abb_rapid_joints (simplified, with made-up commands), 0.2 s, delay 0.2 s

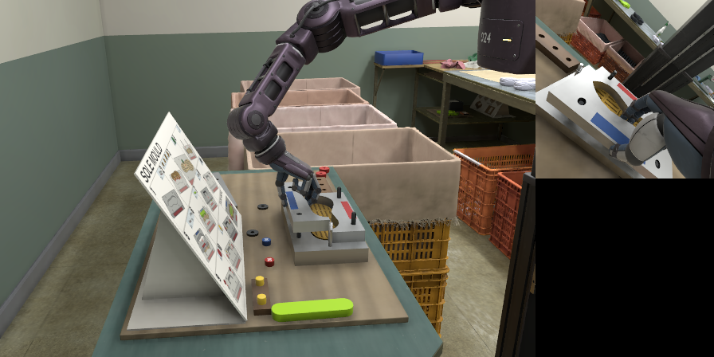R joints 77 22 -125 62 122 -79 -147, 428 -159 90, 0 -3 -100, -100 5 0, 33, tips 11 17 104, 19 61 105, 4 64 105, -9 36 47, -18 35 43. Torso joints 809. Base. Camera 607 784 483, -12 -93 -34, -99 13 -2
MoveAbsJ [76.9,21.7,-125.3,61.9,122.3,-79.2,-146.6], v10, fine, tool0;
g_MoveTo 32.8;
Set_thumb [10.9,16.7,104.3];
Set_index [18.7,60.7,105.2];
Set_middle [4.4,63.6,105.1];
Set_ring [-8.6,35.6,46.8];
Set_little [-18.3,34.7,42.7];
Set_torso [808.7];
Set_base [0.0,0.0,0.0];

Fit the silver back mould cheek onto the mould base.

MoveAbsJ [75.4,21.0,-124.9,59.7,122.1,-79.1,-147.5], v50, fine, tool0;
g_MoveTo 17.8;
Set_thumb [15.6,54.7,88.3];
Set_index [17.3,40.2,98.8];
Set_middle [4.3,44.2,97.8];
Set_ring [-9.0,35.0,47.4];
Set_little [-17.7,34.0,43.5];
